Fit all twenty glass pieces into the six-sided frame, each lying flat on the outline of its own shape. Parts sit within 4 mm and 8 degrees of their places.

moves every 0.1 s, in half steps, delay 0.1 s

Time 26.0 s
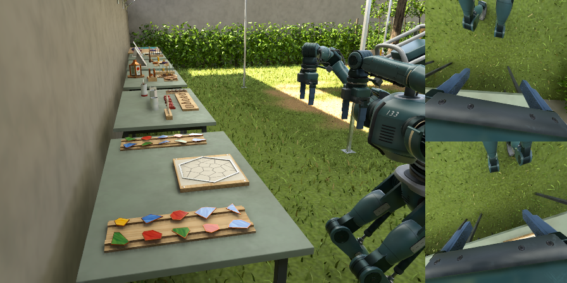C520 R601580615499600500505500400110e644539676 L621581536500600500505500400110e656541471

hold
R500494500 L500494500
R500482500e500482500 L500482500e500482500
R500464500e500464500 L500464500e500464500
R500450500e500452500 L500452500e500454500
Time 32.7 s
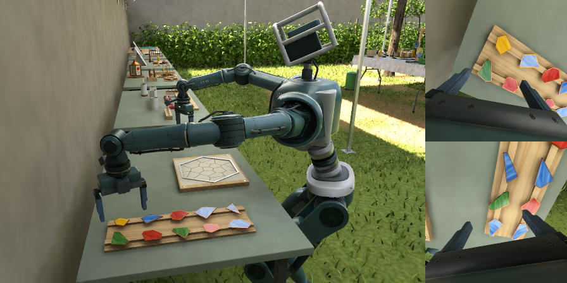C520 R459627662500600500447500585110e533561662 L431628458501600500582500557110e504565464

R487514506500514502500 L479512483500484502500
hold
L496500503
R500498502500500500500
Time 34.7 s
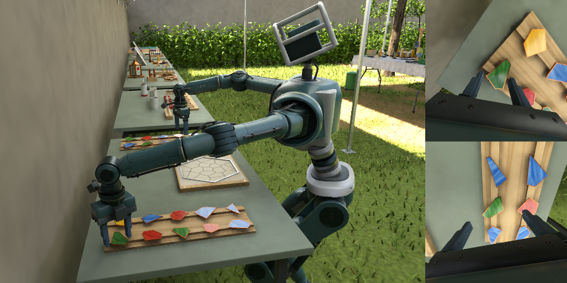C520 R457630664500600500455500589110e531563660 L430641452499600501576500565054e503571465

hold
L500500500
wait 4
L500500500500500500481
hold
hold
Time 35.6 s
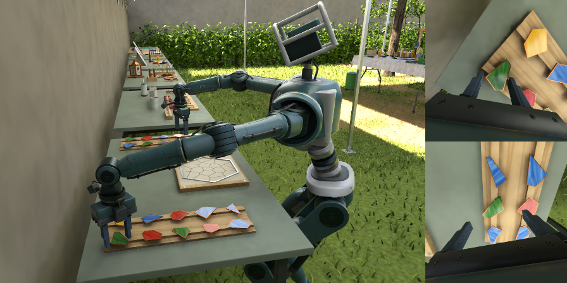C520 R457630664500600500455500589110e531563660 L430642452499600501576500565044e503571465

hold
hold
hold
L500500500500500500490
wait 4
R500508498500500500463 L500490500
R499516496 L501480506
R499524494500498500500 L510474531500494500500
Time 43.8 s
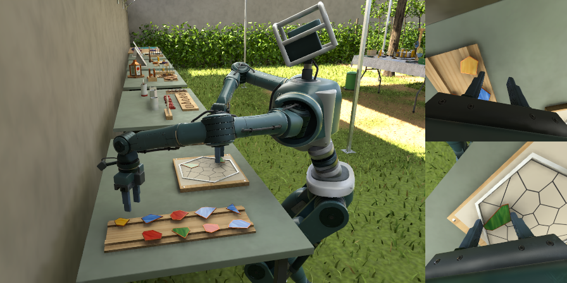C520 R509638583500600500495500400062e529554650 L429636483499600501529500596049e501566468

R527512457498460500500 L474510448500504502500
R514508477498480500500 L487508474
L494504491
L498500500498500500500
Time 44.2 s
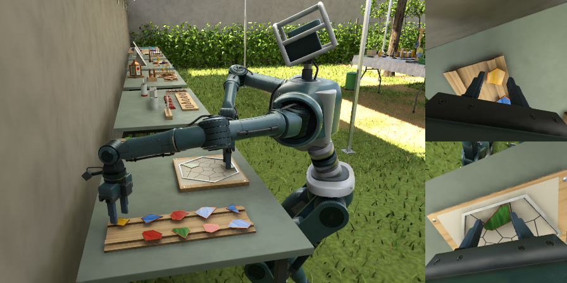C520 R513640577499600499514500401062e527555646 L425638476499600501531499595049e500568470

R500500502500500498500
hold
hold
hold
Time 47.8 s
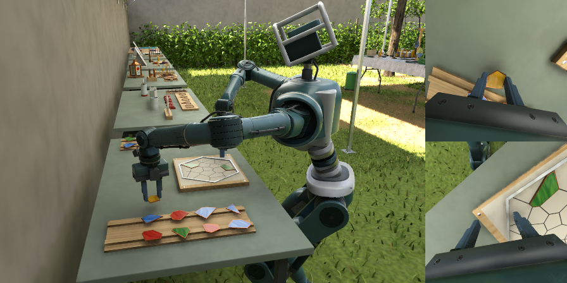C520 R509637609500600499477499403073e544552673 L450636509499600500595501532036e507562462

R489502599502532500500 L577500600500582498500e483490521
R489500599502534500500 L576500598502582500500e477492530
R489500601500534500500 L576500598502582500500e472490539
R491500601500532500500 L577500600502582500500
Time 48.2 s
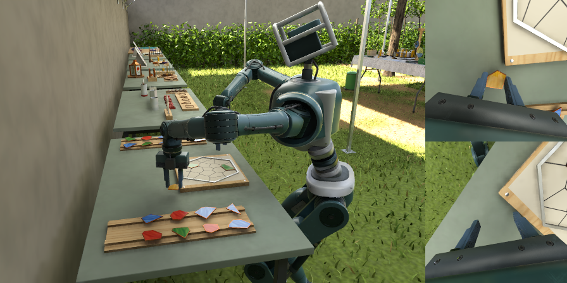C520 R507637631500600500454500411073e556553684 L466636530500600500596500473036e502560468

R491502601500532500500 L577500600500582500500
R489500599502532500500 L577500600500582498500
R489500599502532500500e541506523 L576500598500582498500
R489498599500532500500 L576500598502582500500
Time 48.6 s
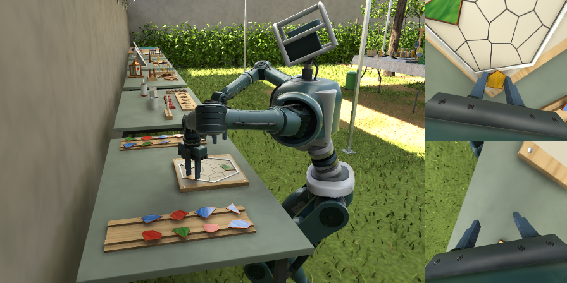C520 R505637652500600500435500424073e566555691 L483637551500600500564500423036e494559482

R489498599500534500500e538522522 L576500598502582500500e468490597
R489498601502534500500 L577502600500580500500
R491500601502532500500 L575500601500580500500
R490498593502530500500 L571500593502576498500
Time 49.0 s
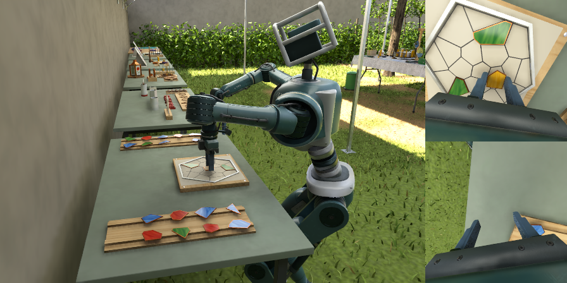C520 R503637673500600500419500442073e573559694 L499637572500600500510500401036e488558504

R491498585500528500500 L564498584502570498500
R491498567500522500500 L548498567502554500500
R496498547500516500500 L535498547500540500500
R498498523 L518498523500520500500
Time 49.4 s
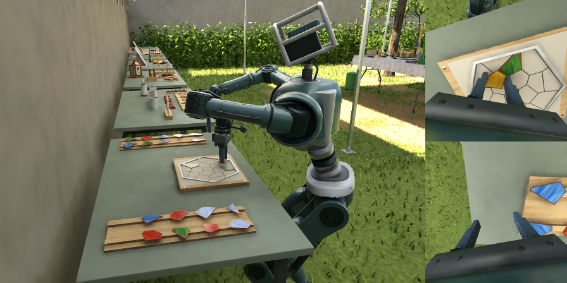C520 R501636690500600500409500459073e574561695 L512636589500600500463500407036e488559521

R499500508502502502500 L507500507
L500500500502500500500
hold
B500500501
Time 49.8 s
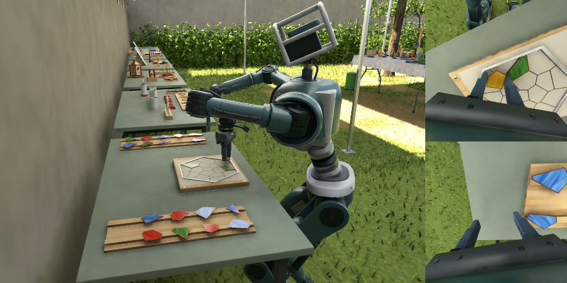C520 R501636692500600501408500460073e574561695 L513636590501600500460500408036e488559522

B501497508
B505493520
B509487536
R498500500 B513483550
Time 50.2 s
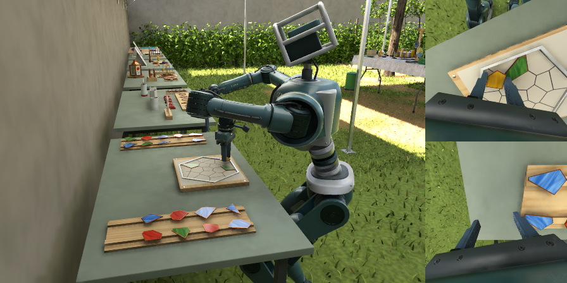C520 R496636690500600501410500456073e566561697 L511636589500600500463500407036e489559519

B516479561
B518476569
B519474574
B520474576
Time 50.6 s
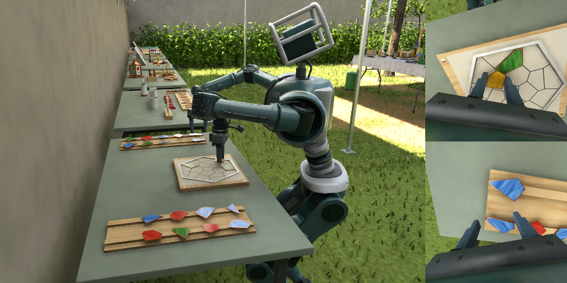C520 R471636681500600501420500441073e537561700 L504636584500600500481501402036e496559511

B520475574
B518477570
B516479562
B513483550
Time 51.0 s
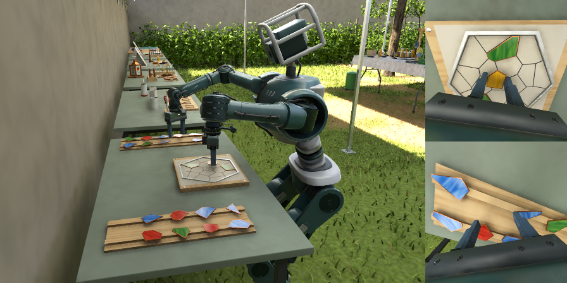C520 R444636664500600501434500425073e506561698 L497636577500600501502501400036e504559504

R500500500 L500500500 B510487537
B505493523
hold
hold
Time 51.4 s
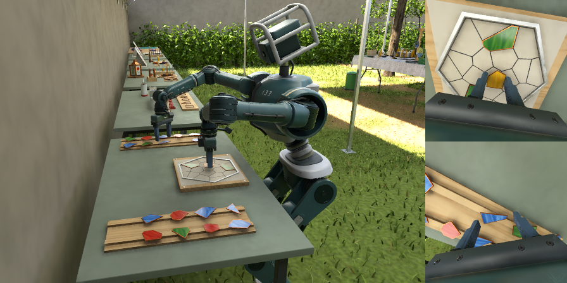C520 R433636655500600501441500419073e494561695 L494636573501600501512500401036e507559501

hold
hold
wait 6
R500502502 L498502502
R499512506 L496514511
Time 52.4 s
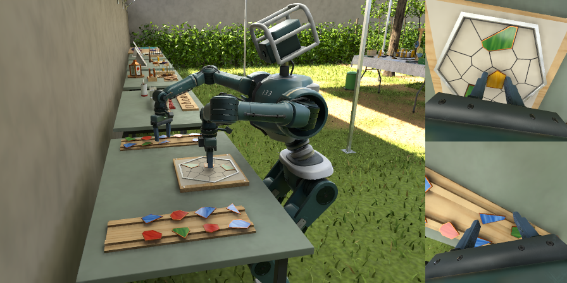C520 R433636655499600500441500419073e495561695 L494636573500600501511500401036e507559502

R498522513 L493524517500502500500
R498524514500502500500 L492524514
R500520512 L497518507
R499516506
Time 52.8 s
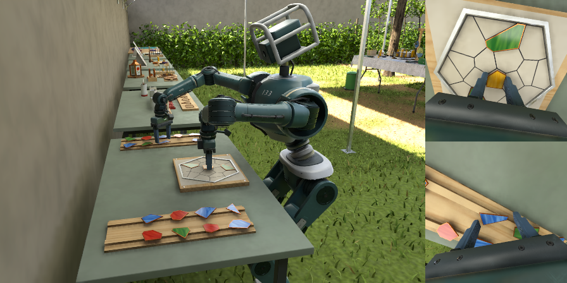C520 R433640657499600500441500420073e495563696 L493641575501600500511500401036e506562505

R500514502 L500502500
R500508500
L500500500
R500500500
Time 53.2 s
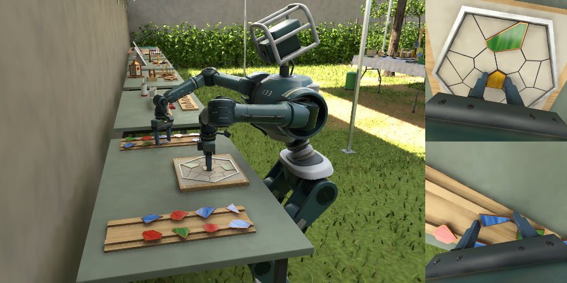C520 R433643658499600501441500420073e495563695 L493641575500600501511500401036e506562505

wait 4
R500500500500500500481 L500500500500500500510
L500500500500500500506
hold
hold
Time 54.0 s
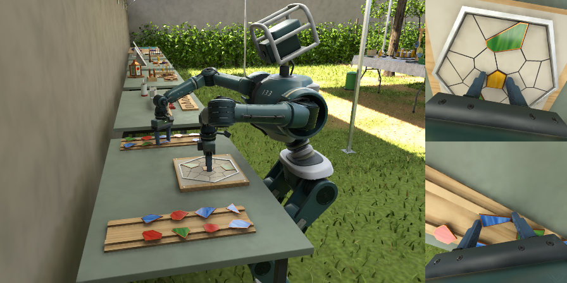C520 R433643658499600501441500420062e495564696 L493641575500600501511500401042e506562505

hold
hold
hold
R500500500500500500490
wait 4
R500490500 L500490500
R501480496 L501480494500496500511
R511474470500494500500 L500476467500476500500
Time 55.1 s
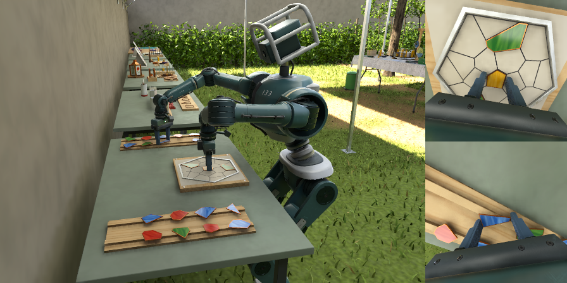C520 R433641658499600500441500420061e495563696 L493639575500600501512501401048e506561504

R524476441500486500500 L503482435500450500500
R533484409500478500500 L505490400500424500500
R539492389500474500500e473484462 L505496379500408500500e566488401
R546500380500472500500e467484451 L505500369500400498500e580490399
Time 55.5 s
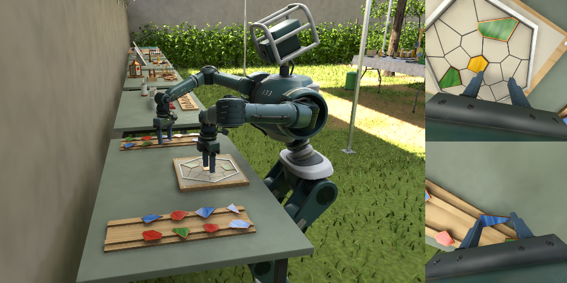C520 R439637641499600500452500412061e492560691 L494637556500600501557501418053e516559487

R546500380500470500500e466486445 L505500367500398498500
R546502380500470498500e465490439 L507502369498398498500
R544500381498472498500e463492429 L505500369498398498500
R544500381498472500500 L505500369500400498500
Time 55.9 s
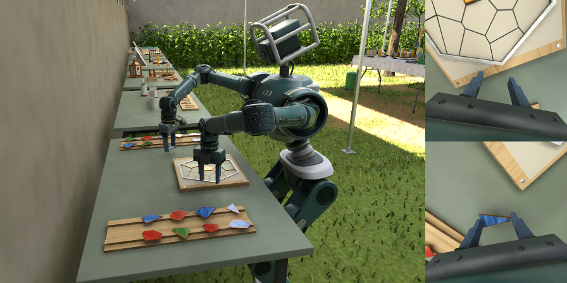C520 R449637615500600500472500404061e484558678 L495637529500600501597500478053e535559469

R544500381500472500500 L505500369500400500500
R544500379500472500500 L505502369498398500500
R544500381500472500500 L503502369498398498500
R544500381498472500500e482500400 L503500367498400498500
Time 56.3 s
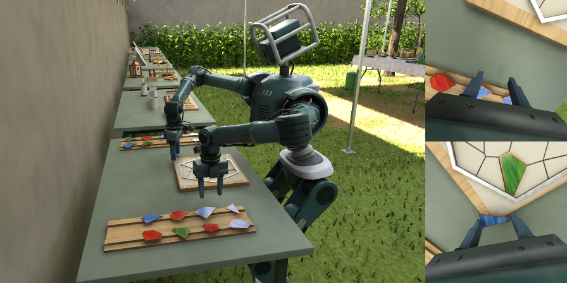C520 R459637590500600500492500400061e478558659 L496637501500600501587499549053e556563459

R542500381498472500500e489498394 L505500369500400500500
R541504387500472500500e495510401 L505502377500406500500
R539508398500474500500e500516407 L504504388498414500500
R528512420498480500500e503516426 L503508412498432498500
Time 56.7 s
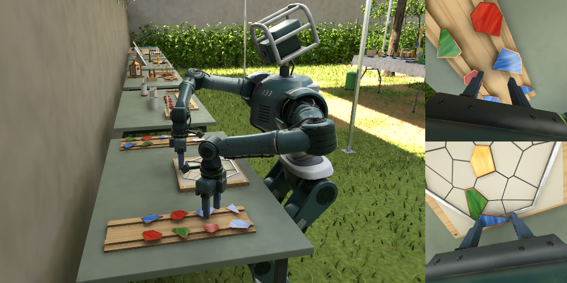C520 R469639564500600500514500401061e476559638 L497637473499600501530499595053e569566456

R520514444498488500500e505512446 L501512439498452500500
R509510472498494500500 L501510469498476500500
R502504489
R500500500 L500500500500500500500
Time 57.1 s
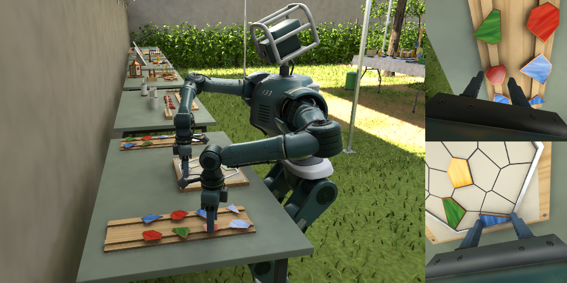C520 R471640559500600499518499402061e477561631 L497639467499600500515500599053e570567456

hold
hold
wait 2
R500502498 L499504496
R500502498500498500500 L501508494498502498500
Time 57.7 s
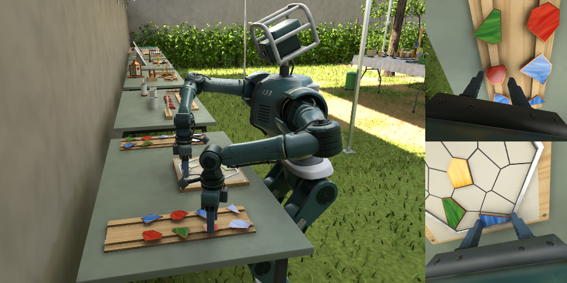C520 R471640559500600499518499402061e477561631 L497639467499600501515499599053e570567456

L501512496
L500512500
L500510500
hold
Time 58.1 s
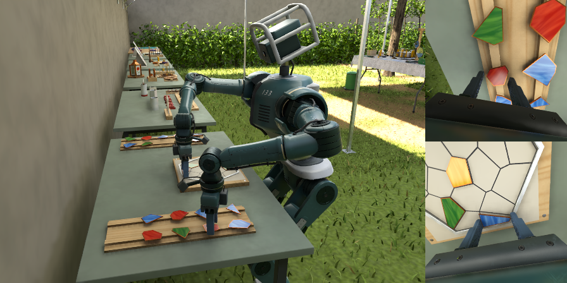C520 R471640559500600499518499402061e477561631 L497641466500600500516500599053e570567456

hold
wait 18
R500500498
hold
hold
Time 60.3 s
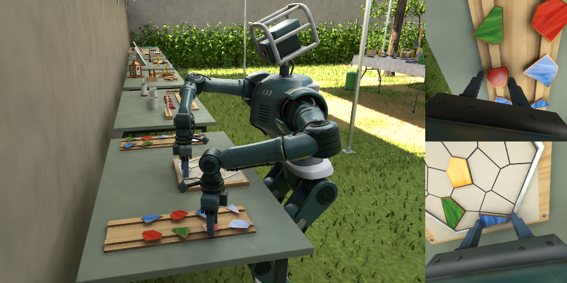C520 R471640558500600499518499402061e477561631 L497642466500600500516500599053e570567456

hold
R500500500500500500510 L500500500500500500481
R500500500500500500506
hold
hold
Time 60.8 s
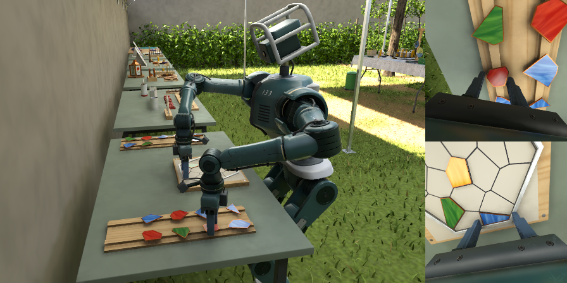C520 R471640558500600499518499402067e477561631 L497642466500600500516500599043e570567456

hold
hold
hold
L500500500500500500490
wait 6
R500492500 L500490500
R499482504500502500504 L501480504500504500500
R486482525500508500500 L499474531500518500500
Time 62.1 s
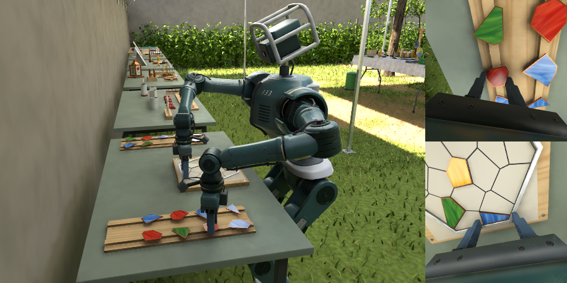C520 R470638559500600499518499402071e477560631 L498639467500600500518500598042e570567456

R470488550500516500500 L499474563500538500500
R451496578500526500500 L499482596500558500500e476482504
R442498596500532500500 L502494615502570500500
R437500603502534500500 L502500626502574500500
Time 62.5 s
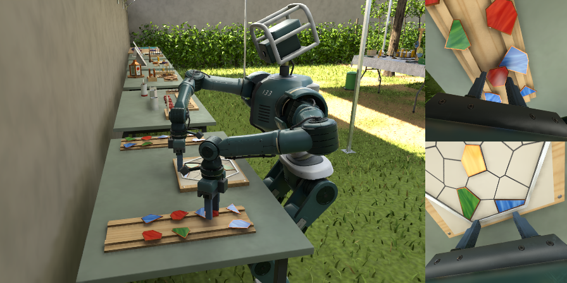C520 R461637573499600499501499400071e476559644 L497636484500600500552501586042e566564456

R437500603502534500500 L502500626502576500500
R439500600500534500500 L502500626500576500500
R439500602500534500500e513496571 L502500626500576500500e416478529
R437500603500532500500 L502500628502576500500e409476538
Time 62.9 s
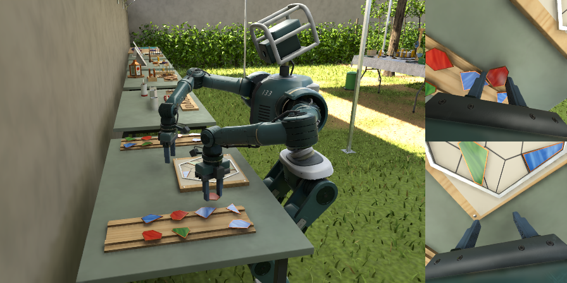C520 R447637597499600499474499403071e478559661 L498636514500600499592501540042e550561461

R437500601500532500500 L500500626502576500500
R439502600500534500500 L500500624502576500500
R439500600502534500500 L500500624502576500500
R437500601502534500500 L502500626502576500500e404490580
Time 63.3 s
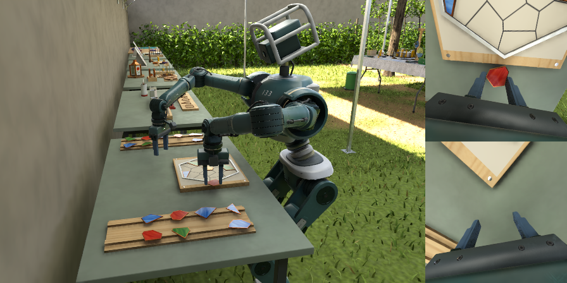C520 R435637616500600500454500411071e481560672 L498636537500600500600500492042e530558473

R437500601500534500500 L502500626500576500500
R437500603500534502500 L502500626500576500500
R439500600500532502500 L500500624502574500500
R441500594500530500500 L500504616502572500500
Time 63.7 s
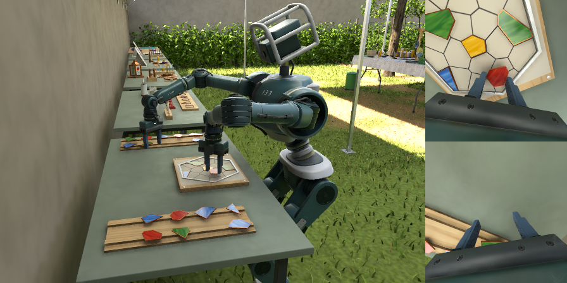C520 R422637637499600500434499425071e483563678 L498636563500600499581499441042e512558493

R446502585500528500500 L500508606502566502500
R457508567502522500500 L501512585502552502500e466506581
R470512546502516502500 L500512559500536500500e478506559
R484508525 L499508529500518500500
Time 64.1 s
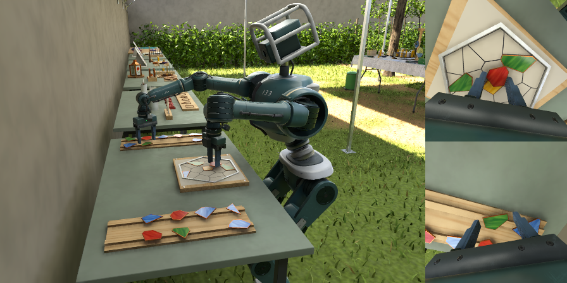C520 R413639652500600500423500437071e482567676 L499639582500600500552500415042e504560510

L500504510
R498500500500500500500
R500500498
Re499492496
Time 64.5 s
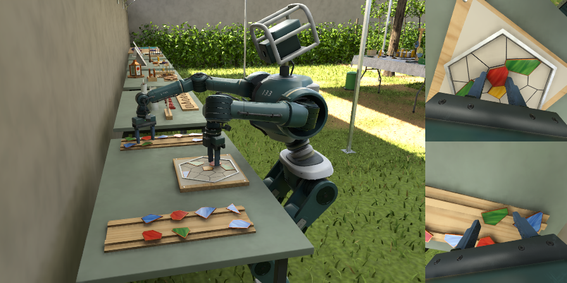C520 R412639653500600500422500438071e482568676 L499639583500600500550500413042e503561511

hold
hold
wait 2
R500508500 L498502500
R502514500
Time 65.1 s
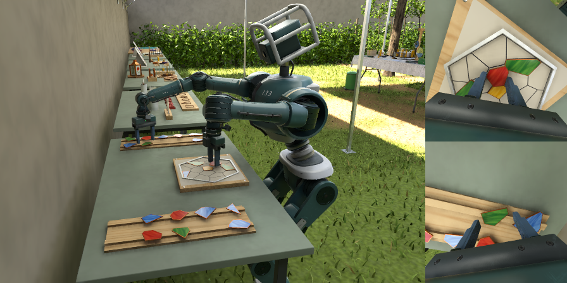C520 R412639653500600500422500438071e482567676 L499639583500600500550500414042e504561511

R502516500 L498506500
R500514502 L500506500
L500504500
hold
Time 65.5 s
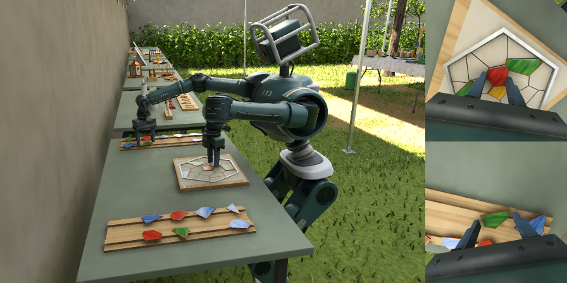C520 R412643653500600500422500438071e482568676 L498640583500600500550500414042e503561511

hold
hold
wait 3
R500500500500500500481 L500504500
L500508500
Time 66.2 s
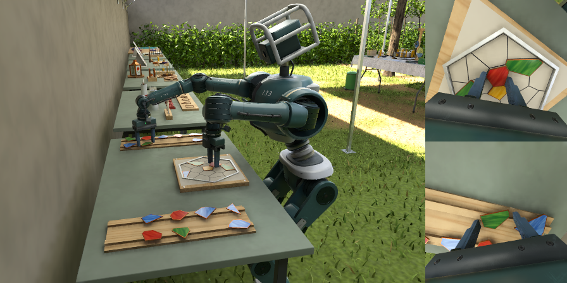C520 R412642653500600500422500437065e482568676 L498640583500600500550500414042e503562511

L500508500
L500502500500500500510
L500500500500500500506
hold
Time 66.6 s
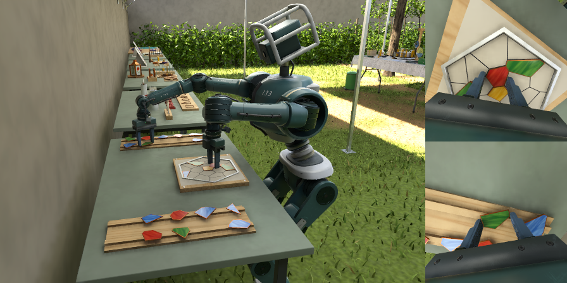C520 R412642653500600500422500437060e482568676 L498641583500600500550500414048e503562512

R500500500500500500490
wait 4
R500490500 L500490500
R503482495 L499482494500496500516
R522474478500504500500 L495478470500480502500
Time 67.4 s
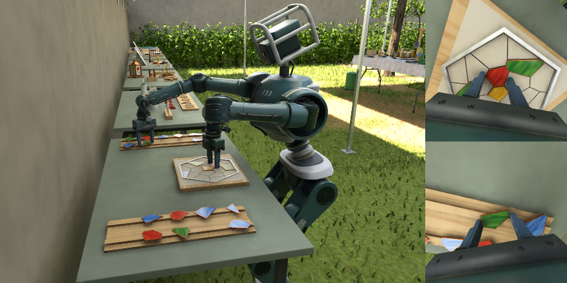C520 R412641653500600500422500438060e482567676 L498640583500600500550500414048e504561511

R545476454500506500500 L490480441500462500500
R565484432500508500500 L484486411500444500500
R579494417500510498500 L481494392500430500500
R588500409500510498500 L479500384500424500500e556492405
